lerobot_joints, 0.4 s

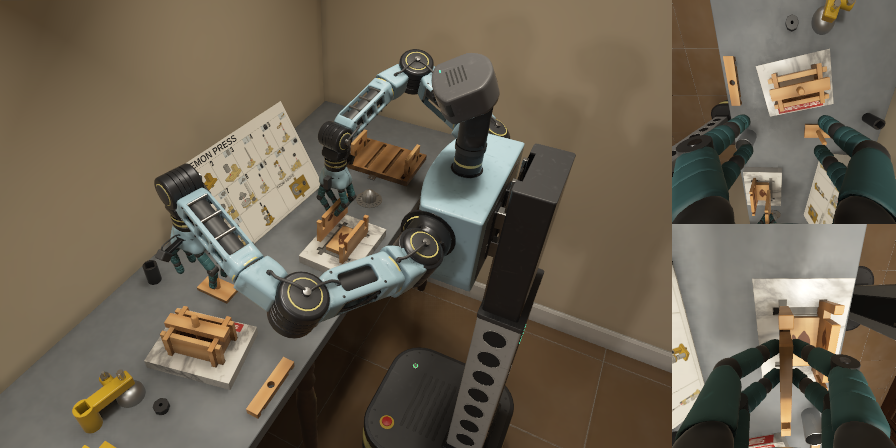R joints 113 26 -110 109 -71 72 78, 401 -34 129, -2 6 -100, -100 2 3, 5, tips 19 -9 130, 19 12 130, -19 12 131, -19 -9 131. L joints 113 69 -88 84 -84 114 16, 462 431 282, 0 0 -100, 100 -1 0, 70, tips 19 43 131, 19 -43 131, -19 -43 131, -19 43 131. Torso joints 662. Base. Camera -170 977 1113, 37 -65 -67, -88 -48 -1
{"right_j1.pos": 112.9, "right_j2.pos": 25.6, "right_j3.pos": -109.8, "right_j4.pos": 108.9, "right_j5.pos": -71.1, "right_j6.pos": 72.0, "right_j7.pos": 78.2, "right_grip.pos": 5, "right_thumb_x.pos": 18.6, "right_thumb_y.pos": -9.0, "right_thumb_z.pos": 130.3, "right_index_x.pos": 18.6, "right_index_y.pos": 12.4, "right_index_z.pos": 130.5, "right_middle_x.pos": -18.6, "right_middle_y.pos": 12.3, "right_middle_z.pos": 131.0, "right_ring_x.pos": -18.6, "right_ring_y.pos": -9.3, "right_ring_z.pos": 131.1, "left_j1.pos": 112.9, "left_j2.pos": 68.8, "left_j3.pos": -88.3, "left_j4.pos": 83.7, "left_j5.pos": -83.7, "left_j6.pos": 113.7, "left_j7.pos": 15.7, "left_grip.pos": 62, "left_thumb_x.pos": 18.6, "left_thumb_y.pos": 42.9, "left_thumb_z.pos": 131.0, "left_index_x.pos": 18.6, "left_index_y.pos": -43.0, "left_index_z.pos": 131.2, "left_middle_x.pos": -18.6, "left_middle_y.pos": -43.0, "left_middle_z.pos": 131.1, "left_ring_x.pos": -18.6, "left_ring_y.pos": 42.6, "left_ring_z.pos": 131.1, "t1.pos": 661.7, "forward.pos": 0.0, "left.pos": 0.0, "turn_left.pos": 0.0}

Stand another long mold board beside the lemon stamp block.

{"right_j1.pos": 110.6, "right_j2.pos": 25.2, "right_j3.pos": -111.7, "right_j4.pos": 109.0, "right_j5.pos": -73.5, "right_j6.pos": 69.2, "right_j7.pos": 78.6, "right_grip.pos": 0, "right_thumb_x.pos": 18.5, "right_thumb_y.pos": 11.9, "right_thumb_z.pos": 118.4, "right_index_x.pos": 18.6, "right_index_y.pos": -19.4, "right_index_z.pos": 109.6, "right_middle_x.pos": -18.6, "right_middle_y.pos": -21.3, "right_middle_z.pos": 110.2, "right_ring_x.pos": -18.6, "right_ring_y.pos": 24.0, "right_ring_z.pos": 108.7, "left_j1.pos": 112.9, "left_j2.pos": 68.8, "left_j3.pos": -88.3, "left_j4.pos": 83.7, "left_j5.pos": -83.7, "left_j6.pos": 113.7, "left_j7.pos": 15.7, "left_grip.pos": 62, "left_thumb_x.pos": 18.6, "left_thumb_y.pos": 42.7, "left_thumb_z.pos": 131.0, "left_index_x.pos": 18.6, "left_index_y.pos": -43.0, "left_index_z.pos": 131.2, "left_middle_x.pos": -18.6, "left_middle_y.pos": -43.0, "left_middle_z.pos": 131.2, "left_ring_x.pos": -18.6, "left_ring_y.pos": 43.0, "left_ring_z.pos": 131.1, "t1.pos": 661.7, "forward.pos": 0.0, "left.pos": 0.0, "turn_left.pos": 0.0}
